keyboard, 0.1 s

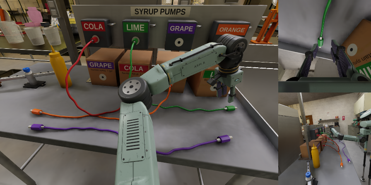R 398 345 466, 36 93 9, -25 0 97, 40. Camera 429, 0 57 82, 100 0 0

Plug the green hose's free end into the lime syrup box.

> d7 f1 s3 e2
